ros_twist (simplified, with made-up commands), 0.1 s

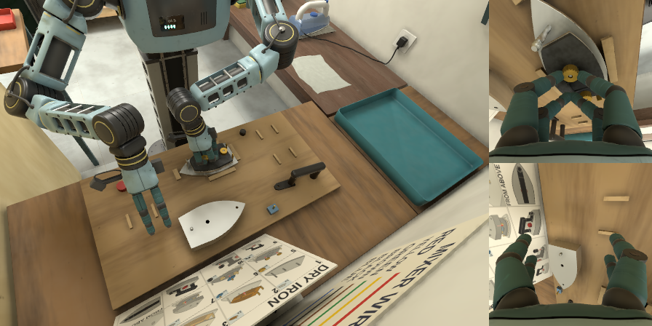R 534 -269 934, 43 -3 -90, -90 -2 -43, 112, tips 19 -64 131, 19 64 131, -19 64 131, -19 -64 131. L 411 -60 867, 13 26 -96, -89 45 0, 16, tips 19 16 130, 19 -16 131, -19 -4 130, -19 6 130. Base. Camera 803 -249 1507, -42 36 -83, 49 86 13

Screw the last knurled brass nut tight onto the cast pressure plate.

right_twist: {linear: {x: 0.000, y: 0.000, z: 0.000}, angular: {x: 0.00, y: 0.00, z: 0.00}}
right_gripper: {position: 0.111}
right_thumb: {thumb_x: 0.000, thumb_y: 0.000, thumb_z: 0.000}
right_index: {index_x: 0.000, index_y: 0.000, index_z: 0.000}
right_middle: {middle_x: 0.000, middle_y: 0.000, middle_z: 0.000}
right_ring: {ring_x: 0.000, ring_y: 0.000, ring_z: 0.000}
left_twist: {linear: {x: 0.005, y: -0.005, z: 0.001}, angular: {x: 0.00, y: 0.00, z: -0.30}}
left_gripper: {position: 0.001}
left_thumb: {thumb_x: 0.000, thumb_y: 0.000, thumb_z: 0.000}
left_index: {index_x: 0.000, index_y: 0.000, index_z: 0.000}
left_middle: {middle_x: 0.000, middle_y: 0.000, middle_z: 0.000}
left_ring: {ring_x: 0.000, ring_y: 0.000, ring_z: 0.000}
cmd_vel: {linear: {x: 0.000, y: 0.000}, angular: {z: 0.00}}
